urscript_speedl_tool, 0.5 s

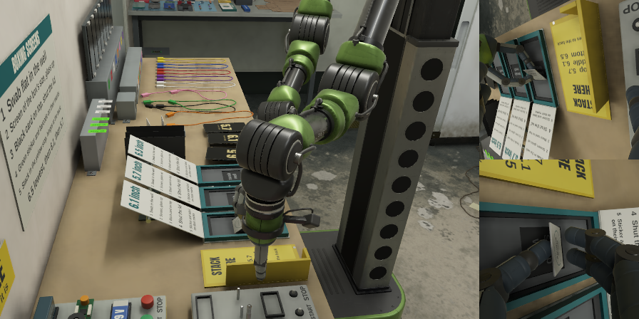R 44 627 839, -51 66 -54, -75 -65 -8, 11, tips 0 -15 145, 12 14 146, -12 14 146. L 76 521 647, 14 77 62, -18 64 -75, 126, tips 0 75 145, 12 -74 147, -12 -74 147. Base. Camera 1463, 2 50 87, 100 -5 0

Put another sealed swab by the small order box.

speedl(in_tool([0.004, -0.010, -0.009, 0.12, 0.00, 0.06]), a=5) # right
rq_move(230) # right
set_thumb([0.000, 0.000, 0.000]) # right
set_index([0.000, 0.000, 0.000]) # right
set_middle([0.000, 0.000, 0.000]) # right
speedl(in_tool([0.000, 0.000, 0.000, 0.00, 0.00, 0.00]), a=5) # left
rq_move(0) # left
set_thumb([0.000, 0.000, 0.000]) # left
set_index([0.000, 0.000, 0.000]) # left
set_middle([0.000, 0.000, 0.000]) # left
set_base([0.000, 0.000, 0.000])
